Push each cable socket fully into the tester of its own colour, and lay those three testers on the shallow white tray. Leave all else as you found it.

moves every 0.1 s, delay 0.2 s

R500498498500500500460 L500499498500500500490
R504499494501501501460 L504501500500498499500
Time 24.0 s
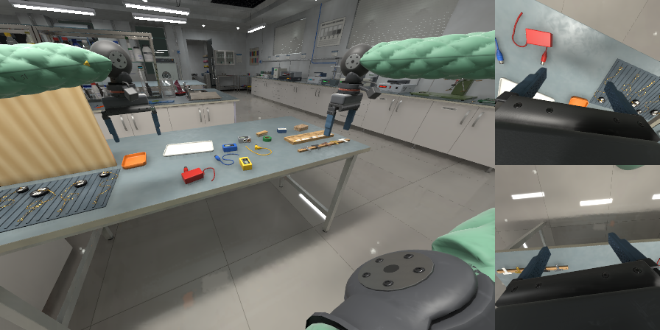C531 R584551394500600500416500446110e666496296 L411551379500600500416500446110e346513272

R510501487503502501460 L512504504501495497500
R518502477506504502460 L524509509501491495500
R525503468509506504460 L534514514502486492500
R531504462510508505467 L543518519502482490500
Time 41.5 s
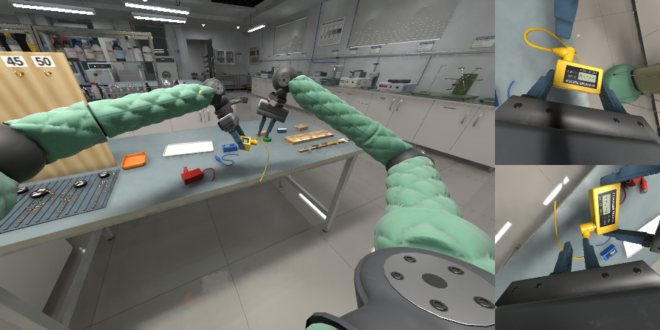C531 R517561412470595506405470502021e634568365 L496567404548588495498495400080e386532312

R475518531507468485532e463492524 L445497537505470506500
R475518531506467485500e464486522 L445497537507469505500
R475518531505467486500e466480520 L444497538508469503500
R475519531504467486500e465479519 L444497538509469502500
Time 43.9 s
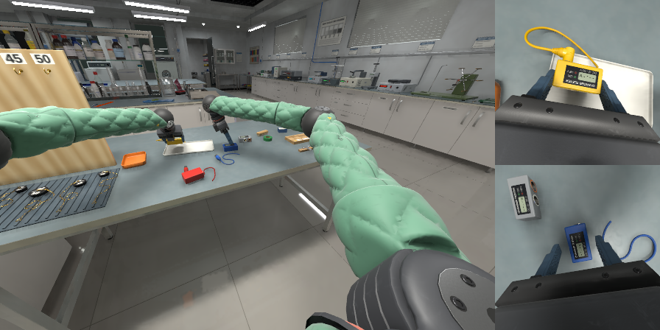C531 R478591464536593511530499405065e567542392 L400591464484576563597500525080e381527306

R500498499
R500502499 L500501498
R500510499501499501500 L501507499
R500516499 L501513499
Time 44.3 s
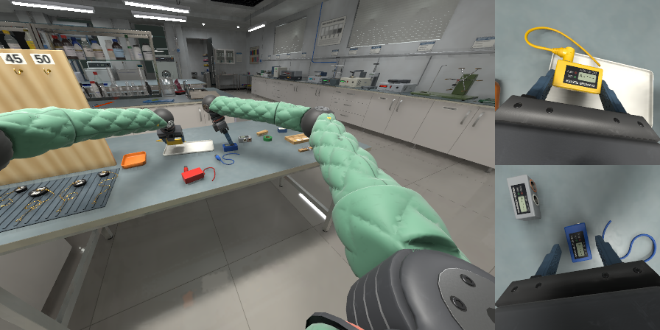C531 R477591464536593511530499405065e567542393 L400592464484576563597500525080e381527306

R501518500 L501514499
R500516499 L500511498
R500513498 L500507498
R499507498 L500504498
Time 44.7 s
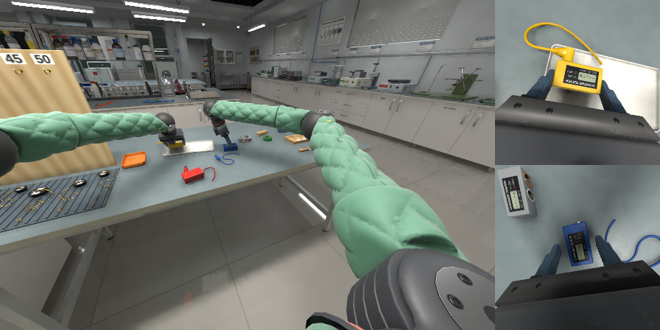C531 R477597465535593512531500405065e568545393 L400597464484576563597500525080e381530307

R500502498 L500501498
R500500498
R500499499
R499499499500500500460 L500498498500500500510
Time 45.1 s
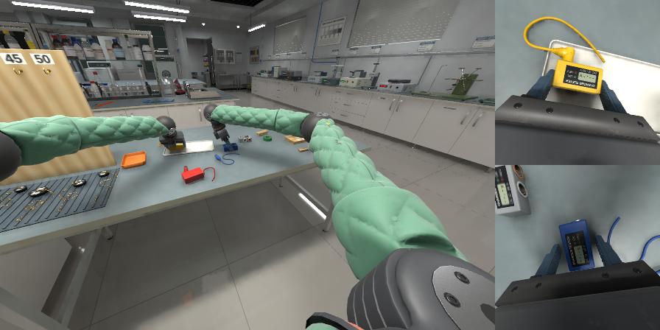C531 R478602465535593512531500405065e568547393 L400600464484576563597500525080e381531307

R500498499500500500460 L500498498501500500509
R500498498500500500460
R500498498500500500460
R500498499500500500490
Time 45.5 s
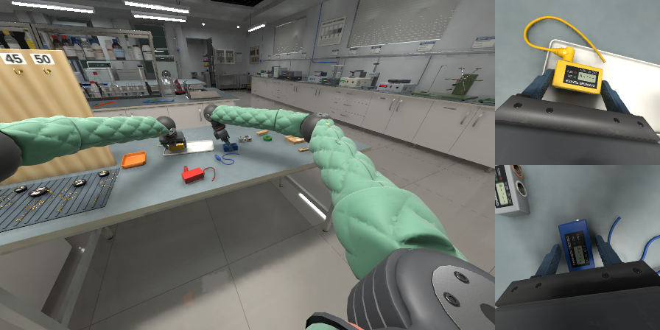C531 R477602465535593512531500405060e568547393 L400600464484576563597500525090e381531307

R500498499500500500490
R500498499501500500490
hold
hold
hold
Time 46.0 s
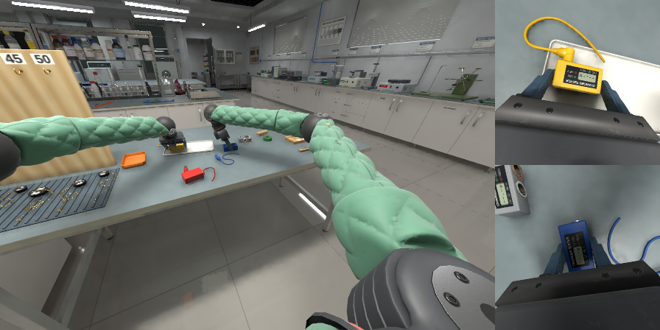C531 R478602465535593512531500405045e568547393 L400600464484576563597500525089e381531307

hold
R499491498
R499483498 L500497499
R499473497500504502500e492493500 L500491498
R500468496501510504500e493491500 L501483497500499500500
R500470494501518508500e496495500 L505472495
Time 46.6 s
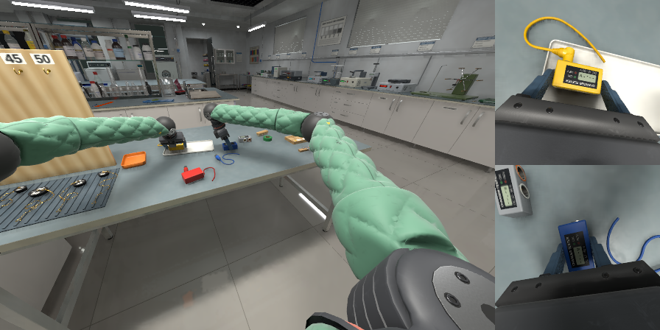C531 R477599465535593512531501405045e568546393 L400600464484576563597500525089e381531307

R499477493501525511500 L513465493500498500500
R499482493500530513500 L526461487500496500500
R499484492499533513500 L539462481499494500460e519474503
R499485491498533512500 L549469476499493500460
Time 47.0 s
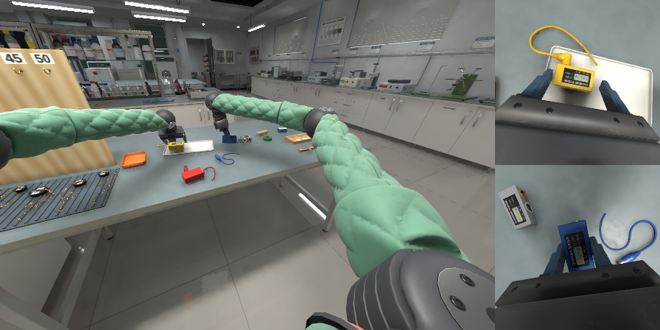C531 R477588463527596506507504400045e570542392 L403590463483576563596500526089e381525306

R498485490497534512500 L556476473500492500460
R498485490495534511500e504506500 L558487472500491500460
R497484491493535510500 L559496472500491500474
R498483491492534509500 L558508472500491500500e534492513
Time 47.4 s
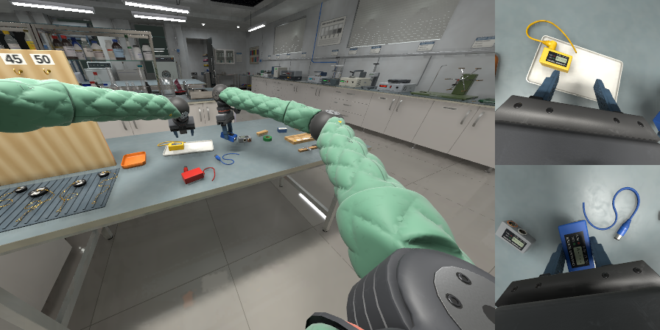C531 R477583460510599495460499408045e575545392 L422578455477576561593500536055e387510305

R498484491490534508500 L557517472500491500500
R498484491488534507500 L555523473500491501500
R498484491487534506500 L549526475500492501500
R498484491486532505500 L535520482500495500500
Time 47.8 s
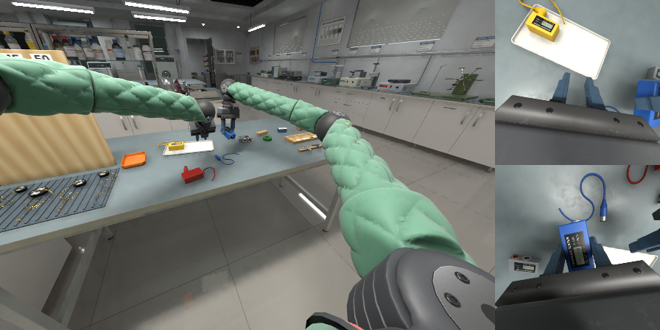C531 R476577457491598483422482440045e580546391 L446580444469576558588500547029e399502307

R497483490484532504500e506504498 L523514487500497500500
R497482490482531503500 L510505493500498500500
R498482491481531503500
R499483491480530502500
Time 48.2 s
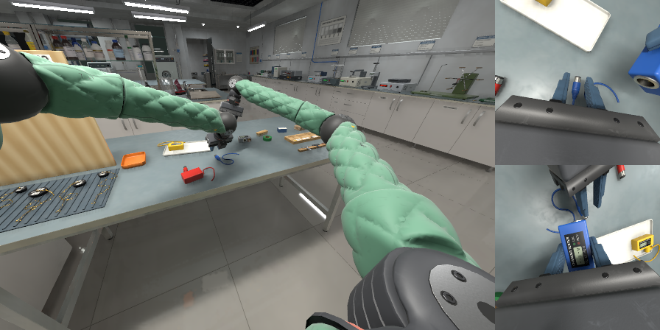C531 R474571453473592472406468487045e585548389 L462590436464575555584501555029e408502311

R499483491479529501500
R499483492479527501500e506503499
R499484493479523500500e503505499
R499487494483517500500e500503500 L500498498
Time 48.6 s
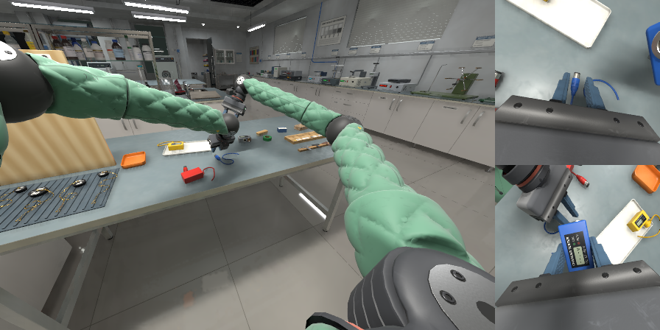C531 R474564450456582463412470538045e590549388 L463590435463575555583501555029e409503311

R499492495489511500500e498506501
R500494497495505500500
R500497498
L499499499
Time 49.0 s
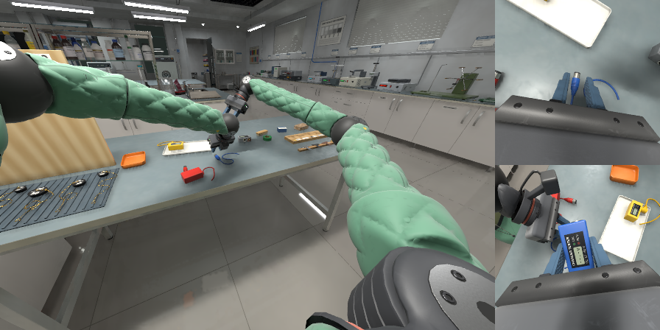C531 R474560448445572457426482565045e594549387 L463590435463575555583501555029e409503311

hold
hold
hold
L501506499
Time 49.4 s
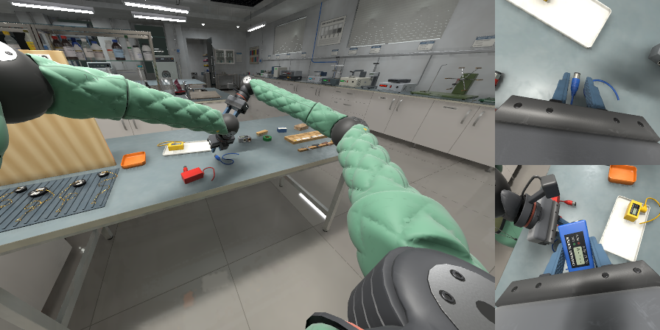C531 R474560448445571457427483566045e594550387 L463590436463575555583501555029e409503311

L502514499501501499500
L502520499e505518510
L500518499
L500514498
L500510498
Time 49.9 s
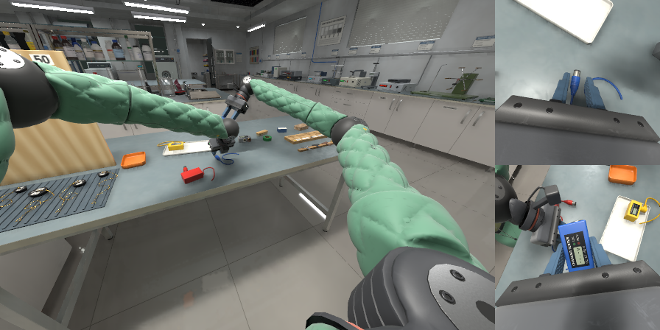C531 R474560448445571457427483566045e594550387 L463596436464575555584499555029e409505312

L500506498
L500503499
hold
hold
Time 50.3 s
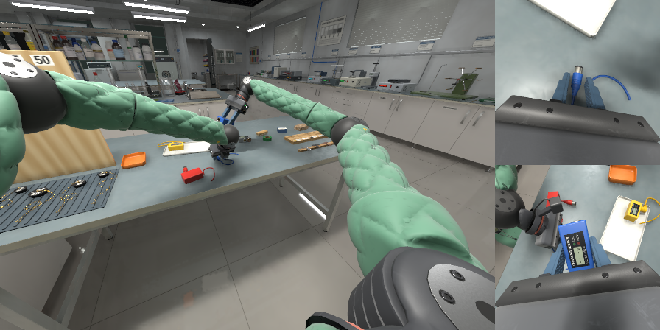C531 R474560448445571457427483566045e594550387 L463601436464575556584500555029e410508314

L500500499499500500471
hold
hold
hold
hold
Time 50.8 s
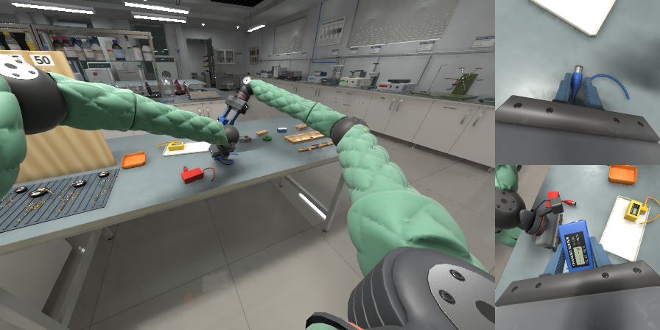C531 R474560448445571457427483566045e594550387 L463601436464575555584500555018e410508314

hold
L499493498
L499484498
L500471498
L500460498500501500500
L498456496499506500500
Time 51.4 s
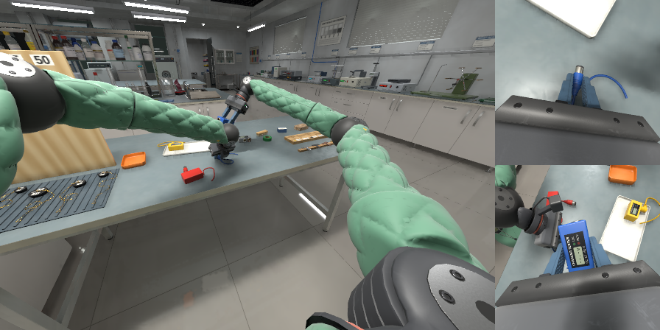C531 R474560448445571457427483566045e594550387 L463599436464576555584500555017e410507313

L495460494498511500500e486490490
L493466491497519500500e474494487
L491473489496525500500e464501485
L490477487496530500500e457508484
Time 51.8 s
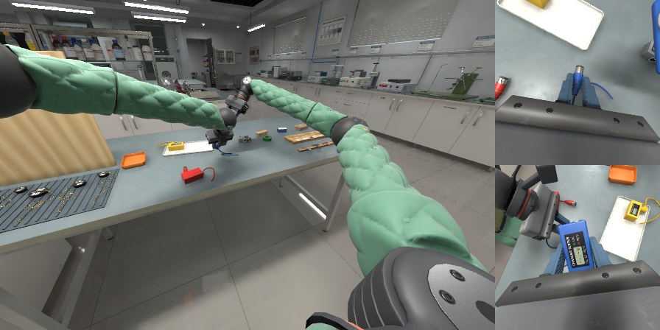C531 R474560448445571457427483566045e594550387 L462583435469576557588501548017e405499308

L490478486497532500500e454514483
L490478485499533500500e453519483
L490479485501532500500e455524484
L490478485503532500500e457528485
